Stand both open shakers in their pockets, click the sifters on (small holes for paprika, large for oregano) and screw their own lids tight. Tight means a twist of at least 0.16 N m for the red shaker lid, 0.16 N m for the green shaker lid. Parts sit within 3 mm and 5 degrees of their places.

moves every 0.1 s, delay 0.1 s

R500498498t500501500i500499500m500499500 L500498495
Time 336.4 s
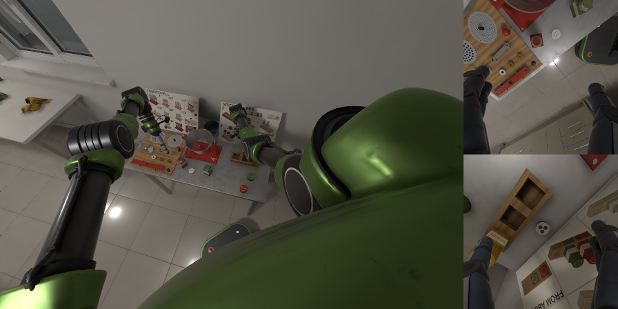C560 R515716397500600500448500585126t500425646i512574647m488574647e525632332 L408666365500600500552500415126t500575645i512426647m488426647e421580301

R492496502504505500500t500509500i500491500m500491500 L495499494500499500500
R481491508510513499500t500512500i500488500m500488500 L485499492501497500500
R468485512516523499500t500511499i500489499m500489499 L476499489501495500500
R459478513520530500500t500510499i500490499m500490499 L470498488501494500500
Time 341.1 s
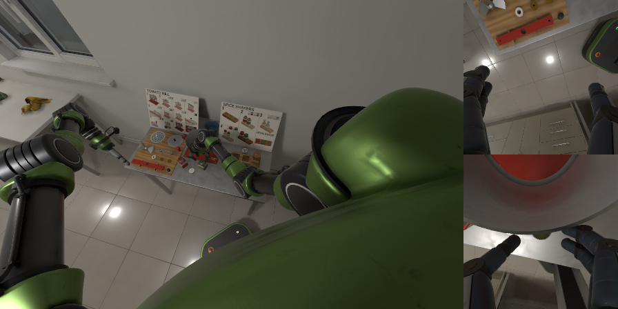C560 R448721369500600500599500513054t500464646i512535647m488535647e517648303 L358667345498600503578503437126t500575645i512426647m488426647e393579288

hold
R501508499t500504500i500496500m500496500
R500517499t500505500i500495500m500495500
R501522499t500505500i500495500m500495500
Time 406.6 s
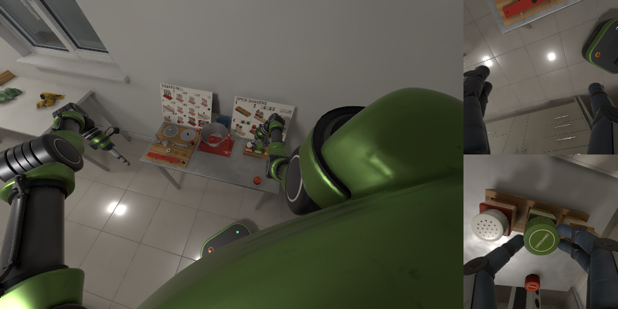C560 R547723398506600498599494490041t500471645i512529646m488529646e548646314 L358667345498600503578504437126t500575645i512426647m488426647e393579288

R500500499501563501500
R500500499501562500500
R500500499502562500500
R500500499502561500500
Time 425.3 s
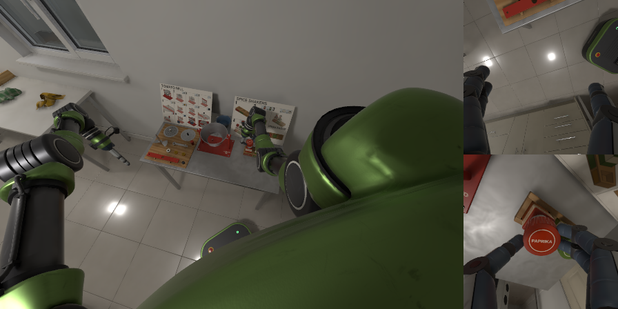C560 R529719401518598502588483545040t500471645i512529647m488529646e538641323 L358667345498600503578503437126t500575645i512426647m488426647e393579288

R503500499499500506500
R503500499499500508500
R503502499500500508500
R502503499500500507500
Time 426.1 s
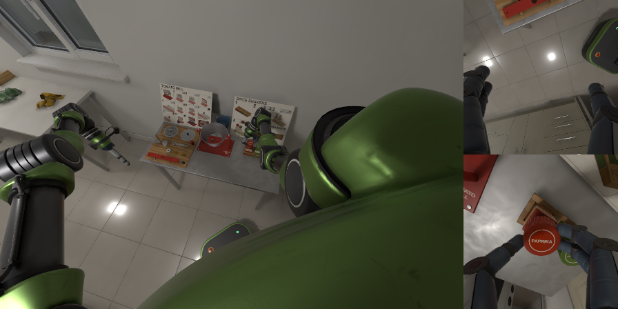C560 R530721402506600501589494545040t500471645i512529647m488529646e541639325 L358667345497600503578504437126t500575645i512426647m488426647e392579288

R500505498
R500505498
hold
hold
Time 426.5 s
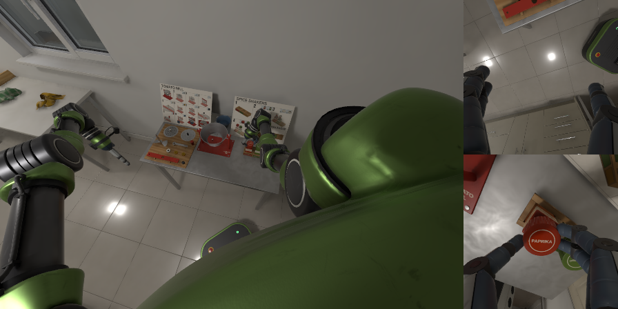C560 R530723402505600501589495545040t500471645i512529646m488529646e542638327 L358667345498600503578504437126t500575645i512426647m488426647e393579288

hold
hold
R500501499500520500500
R500501500500540500500
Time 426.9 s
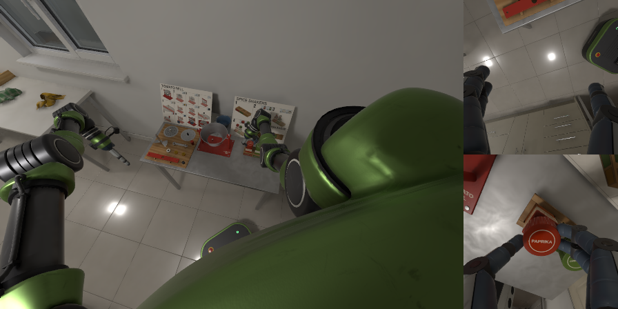C560 R530723402505600501589495545040t500471645i512529646m488529646e542638327 L358667345498600503578504437126t500575645i512426647m488426647e393579288

R500500499500553500500
R500500499500557500500
R500500500501557500500
R501500500501557500500
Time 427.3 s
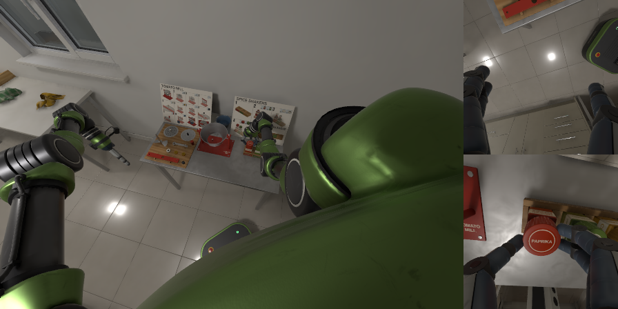C560 R530723402505600498599495491040t500471645i512528646m488529646e542644318 L358667345498600503578504437126t500575645i512426647m488426647e393579288

R501500500501557500500
R501500500501558500500
R501500500501558500500
R501500500501554500500
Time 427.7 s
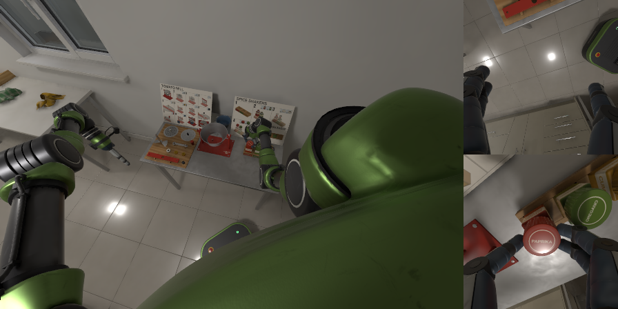C560 R530723403502600494563494422040t500471645i512528646m488529646e540650306 L358667345498600503578504437126t500575645i512426647m488426647e393579288

R501500500501537500500
hold
R500500500501505499500
hold
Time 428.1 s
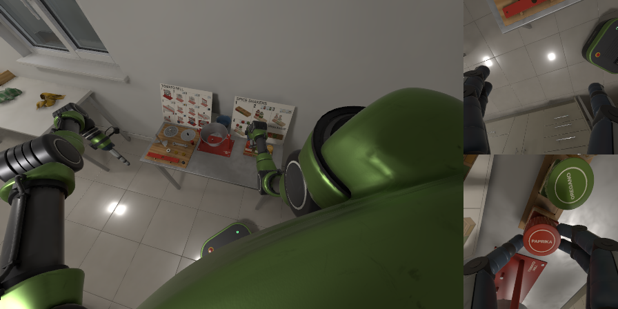C560 R530723403499600495526495404040t500471645i512529646m488529646e539651303 L358667345498600503578504437126t500575645i512426647m488426647e393579288

hold
R501497498500500499500t500510498i500492498m500492498
R501495498500499499500t500503499i500497499m500497499
R501494498500490499500t500499500i500501500m500501500
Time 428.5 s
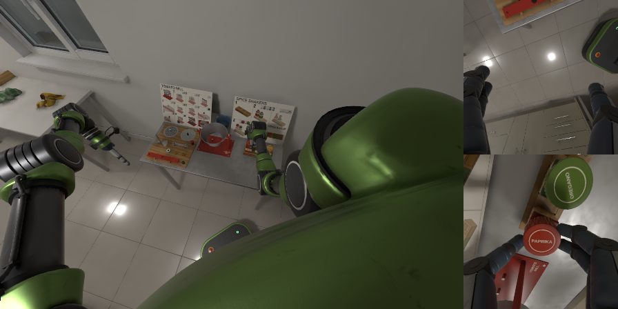C560 R530723403500600495525495403040t500471645i512529646m488529646e539651303 L358667345498600503578504437126t500575645i512426647m488426647e393579288

R500495498500479499500t500498500i500502500m500502500
R500497497500462499500t500497500i500503500m500503500
R500498498500448500500t500496500i500504500m500504500
R500498499500439501500t500496500m500505500
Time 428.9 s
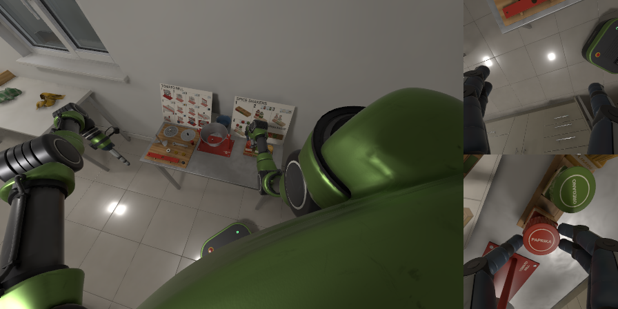C560 R531722402503600495547494412046t500468645i512531647m488531646e540651303 L358667345498600503578503437126t500575645i512426647m488426647e393579288

R499499500500436501500t500497500m500503500
R500499499500436501500m500501500
R499499499500436501500i500501500
R500498498499436501500
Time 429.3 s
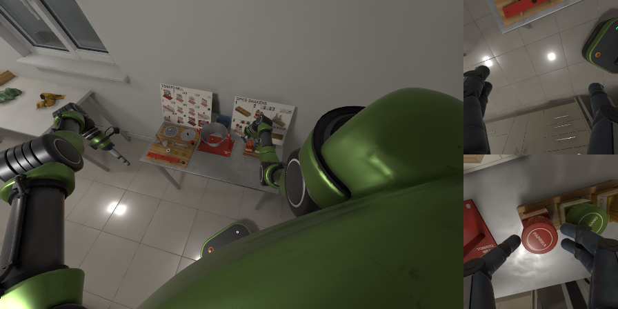C560 R530722402506600499598494480053t500464645i512534647m488535646e542646315 L358667345498600503578504437126t500575645i512426647m488426647e392579288

R500498498499436501500
R500498498499436500500
R501498498499436500500
R500498497499435500500
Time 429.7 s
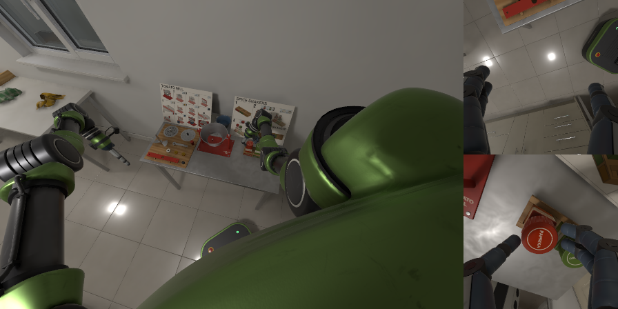C560 R530722402505600504582494557053t500464645i512534646m488535646e541637329 L358667345498600503578504437126t500575645i512426647m488426647e392579288

R500498497499435500500
R501498497499436500500
R501497498500436499500
R501497497500436499500
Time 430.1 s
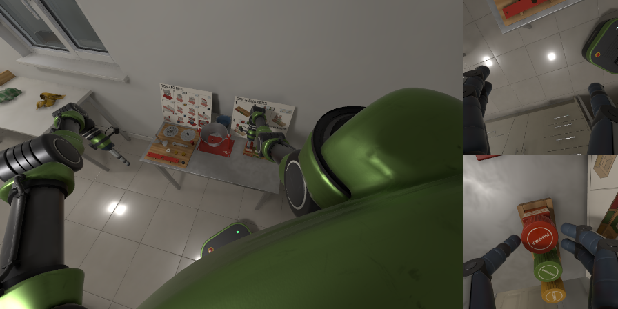C560 R531722402500600506515494599053t500464645i512534646m488535646e537629337 L358667345498600502578504437126t500575645i512426647m488426647e393579288

R500498497500436499500
R500498498500436499500
R501499498500435499500
R501499498500435499500
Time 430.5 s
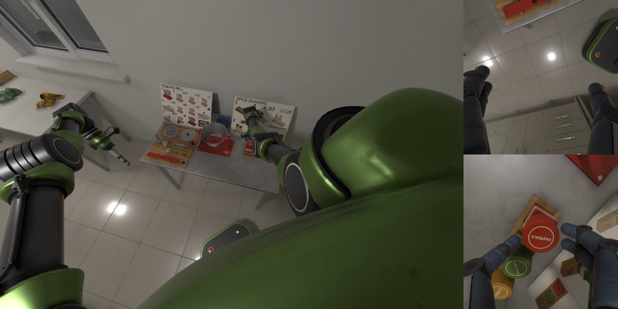C560 R531722402496600504440494579053t500464645i512534646m488535646e532634332 L358667345498600503578504437126t500575645i512426647m488426647e393579288

R501499499500436499500
R500499499500436499500
R500499499501436499500
R500499499501435500500
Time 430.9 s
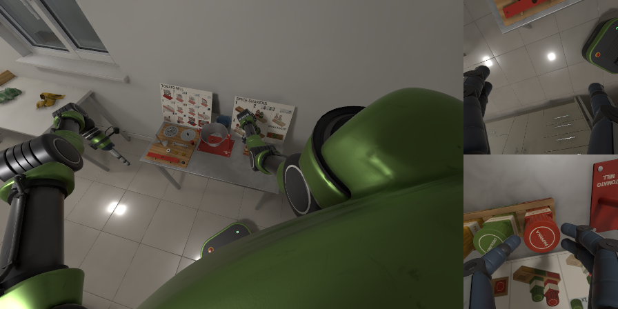C560 R531722402494600500402494521053t500464645i512534646m488535646e531640323 L358667345498600503578504437126t500575645i512426647m488426647e393579288

R500499499501436500500
R501499499501436500500
R500499499501436500500
R500499500501437500500
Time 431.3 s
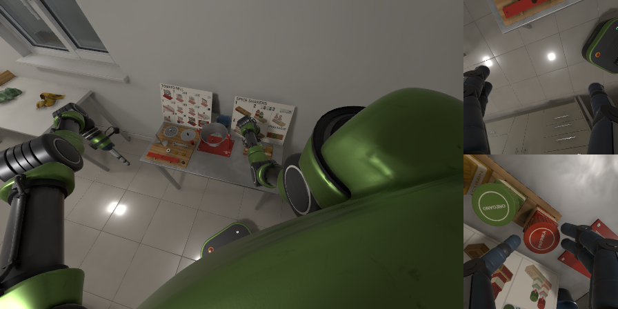C560 R531722402496600495424494436053t500464645i512534646m488535646e534649308 L358667345498600503578504437126t500575645i512426647m488426647e393579288

R500499500501440501500
R500499501502458501500
R500500500502479501500
hold
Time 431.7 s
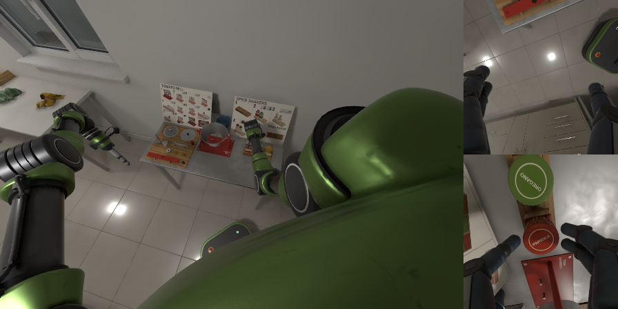C560 R531722402499600494475494403053t500464645i512534646m488535646e537651303 L358667345498600503578504437126t500575645i512426647m488426647e393579288

hold
R500500498500500500500
hold
hold
hold
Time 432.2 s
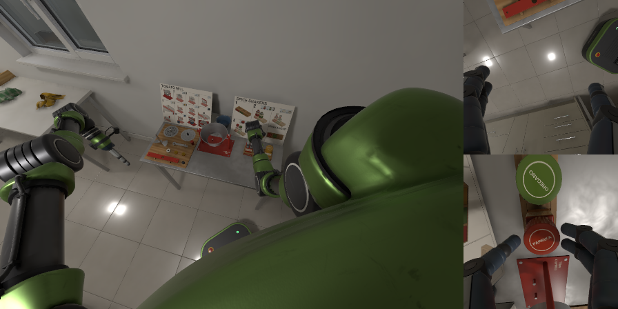C560 R531722402499600495480495402053t500464645i512534646m488535646e537652302 L358667345498600503578504437126t500575645i512426647m488426647e393579288

R500500499t500503500i500497500m500497500
Rt500505500i500495500m500495500
R500501499t500505500
Rt500505500i500495500m500495500
R501500499500504500500t500505500i500495500m500495500
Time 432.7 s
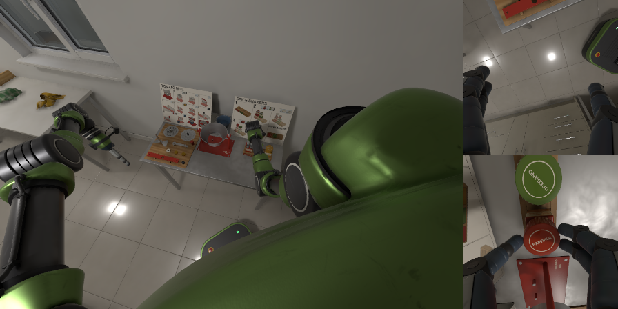C560 R531723402499600495480495402045t500468645i512530647m488531646e537651303 L358667345498600503578504437126t500575645i512426647m488426647e393579288

R501500499500511500500t500501500i500499500m500499500
R501500499500528500500t500505499i500497499m500496499
R501500498500545500500t500510497i500493498m500493498
R501500499500558500500t500514496i500490498m500490498
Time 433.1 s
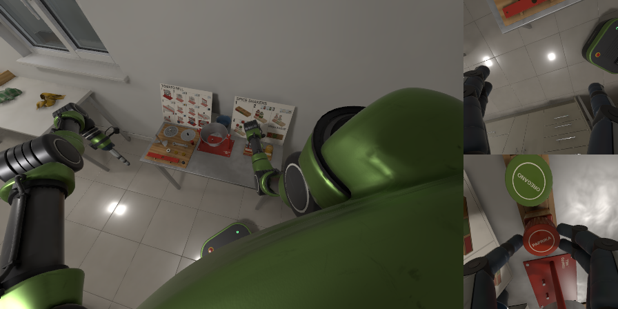C560 R531723402497600495452494412042t500470645i512529646m488530646e536651305 L358667345498600503578504437126t500575645i512426647m488426647e393579288

R501499499500564500500
R501499499500566499500i500490498m500489498
R501499499500566499500
R500499499500566499500
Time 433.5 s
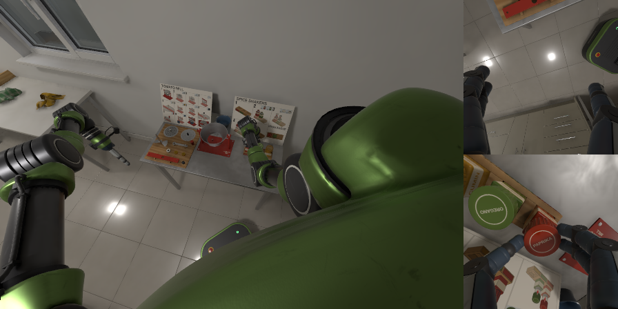C560 R531723402494600498407494464041t500471645i512529646m488530646e533647312 L358667345498600503578504437126t500575645i512426647m488426647e393579288

R500499499500565499500
R500499499500565499500
R501499498499566500500
R500499498499566500500
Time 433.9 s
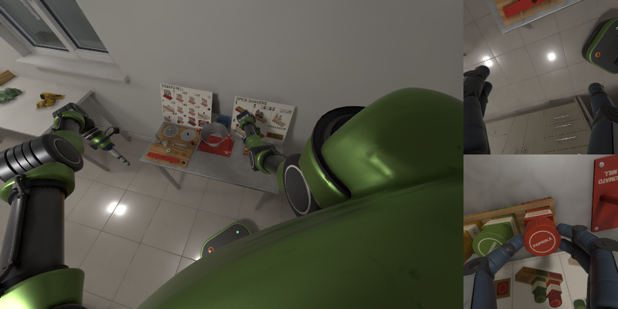C560 R531723402496600503410495543041t500471645i512529646m488530646e531639325 L358667345498600503578504437126t500575645i512426647m488426647e393579288

R500499498499566501500
R500499497500566501500
R500499497500566501500
R500499497500566501500
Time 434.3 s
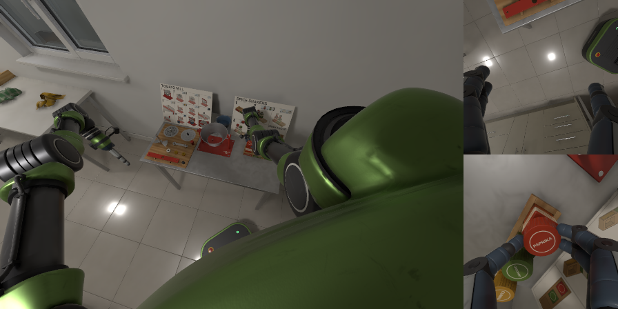C560 R531723402500600506481494598041t500471645i512529646m488530647e535628338 L358667345498600503578503437126t500575645i512426647m488426647e393579288

R500499498500566502500
R500500498500566502500
R500500499501566502500
R500500499501566501500
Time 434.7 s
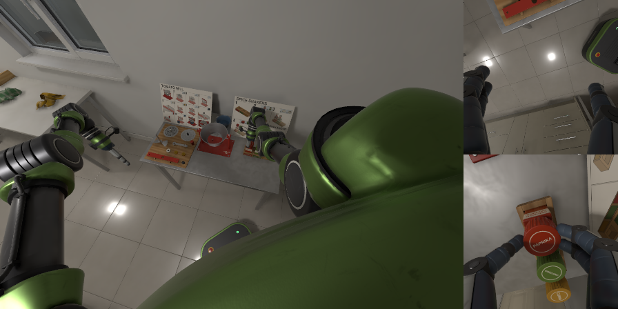C560 R531723402504600504550494587041t500471645i512528646m488530647e539630336 L358667345498600503578503437126t500575645i512426647m488426647e393579288

R499500500501566501500
R499500500501567501500
R499500500502567501500
R500500500502566501500
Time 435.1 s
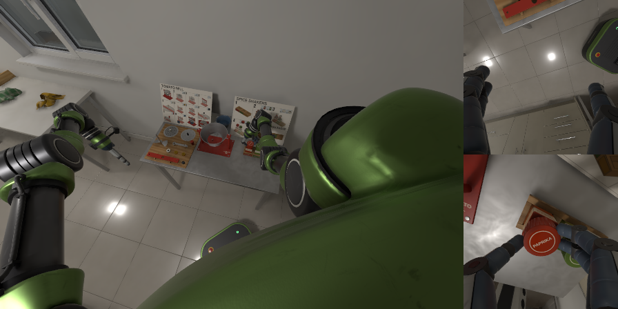C560 R531723402507600500597494522041t500471645i512528646m488530647e542640324 L358667345498600503578504437126t500575645i512426647m488426647e393579288

R501499500502566501500
R501500499502566500500
R501500499502566500500
R500500500502564500500
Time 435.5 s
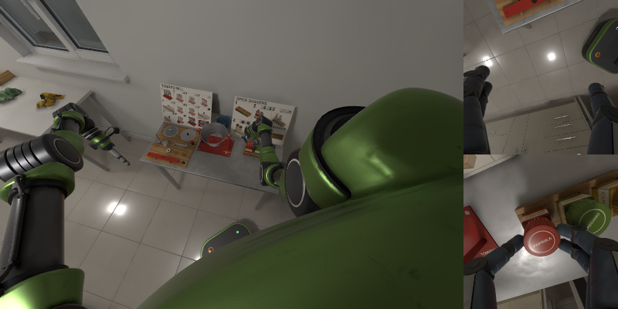C560 R531724402505600495582493444041t500471645i512528646m488530647e542648311 L358667345498600503578504437126t500575645i512426647m488426647e393579288

R500499500502562500500
R500499501502546499500
R500499501502525499500
hold
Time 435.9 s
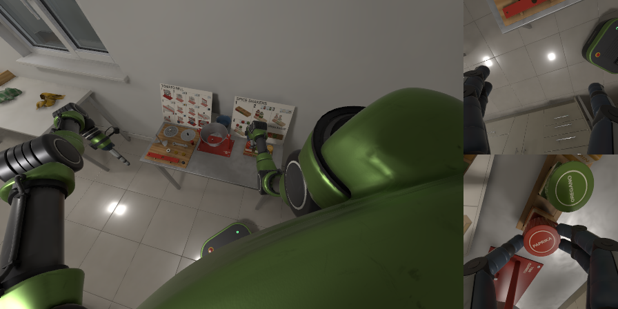C560 R531724402501600494529494405041t500471645i512528646m488530647e539651303 L358667345498600503578504437126t500575645i512426647m488426647e393579288

hold
R500499499501500500500
hold
Rt500511498i500491498
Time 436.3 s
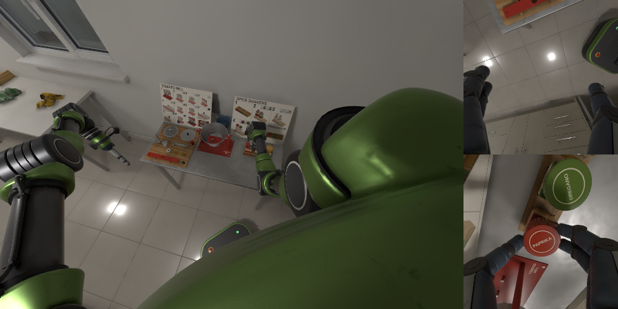C560 R531724402501600495525495403041t500471645i512528646m488530647e539651303 L358667345498600503578504437126t500575645i512426647m488426647e393579288

R500497499t500505499i500496499m500495499
R500496499t500499500i500501500m500501500
R500494499500493500500t500499500i500502500m500502500
R500494499500483500500t500498500i500503500m500503500
R500494498500467500500t500497500i500504500m500504500
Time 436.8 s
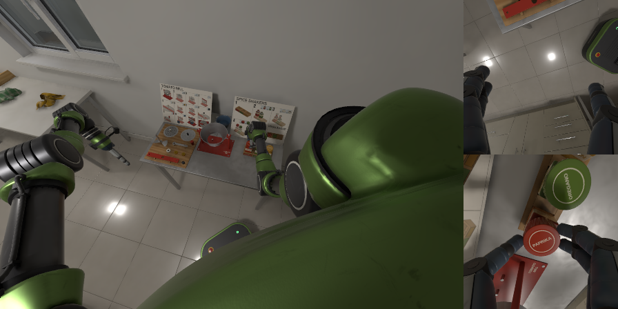C560 R531723402502600495528494404044t500469645i512530646m488531647e539652303 L358667345498600503578504437126t500575645i512426647m488426647e393579288

R500497498500451500500i500503500
R500498498500440500500m500502500
R499499500500436501500
R500499499500435501500
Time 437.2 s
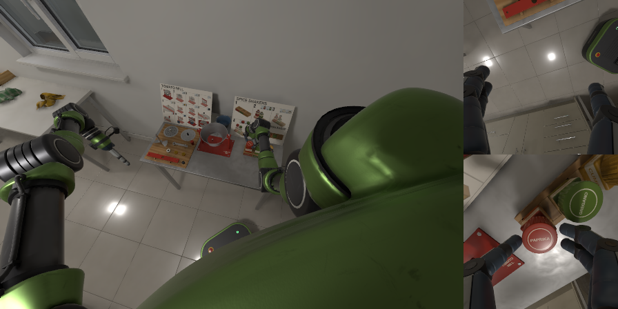C560 R531722402505600496573493432050t500466645i512533646m488535647e541650307 L358667345498600503578504437126t500575645i512426647m488426647e393579288

R500499499500435501500
R500498498500434501500
R500498498499434501500
R500498498499434500500
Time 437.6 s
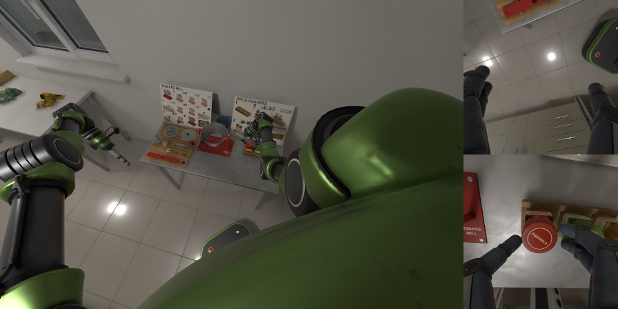C560 R530722402506600501600494506051t500466645i512533646m488535647e542644318 L358667345498600503578504437126t500575645i512426647m488426647e393579288

R500498498499435500500
R500498498499435500500
R500498497499435500500
R501498497499435500500
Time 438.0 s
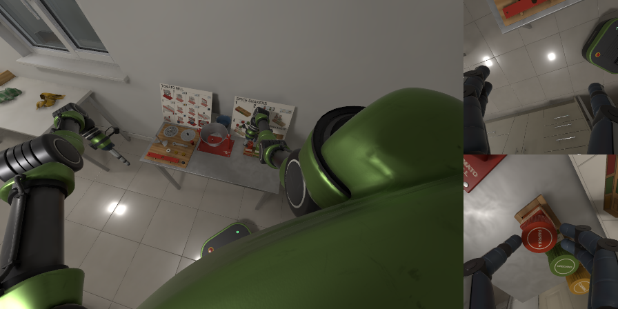C560 R531722402504600505563494578051t500466645i512533646m488535647e540635331 L358667345497600503578504437126t500575645i512426647m488426647e393579288

R501498497499435500500
R501497498500434499500
R500498497500434499500i500501500
R500498498500434499500t500499500
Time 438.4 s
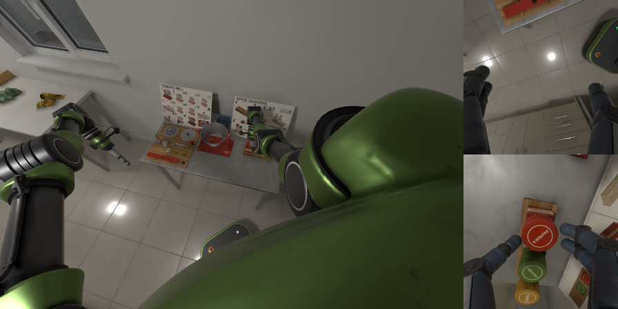C560 R531722402499600505486494599051t500466645i512533646m488535647e535629337 L358667345498600502578504437126t500575645i512426647m488426647e393579288

R501498498500435499500
R501498499500435499500i500501500
R501499499501435499500
R500499499501434500500
